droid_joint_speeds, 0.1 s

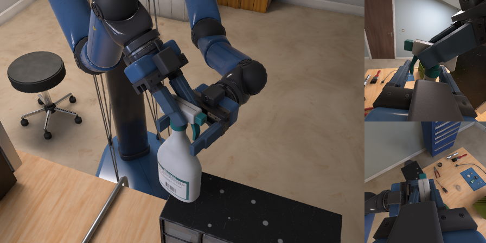R joints -6 58 87 13 -101 -10, 764 -94 1403, 65 29 -70, 41 -91 0, 28. L joints -11 50 62 74 -59 -62, 765 -109 1355, 39 -92 -3, -92 -39 1, 74. Torso joints 820. Camera 1166 -284 1842, -63 29 -72, 41 91 1

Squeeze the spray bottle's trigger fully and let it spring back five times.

[0.00, 0.00, 0.00, 0.00, 0.00, 0.00, 1.00, 0.00, 0.00, -0.01, 0.00, 0.00, 0.00, 0.15, 0.000]
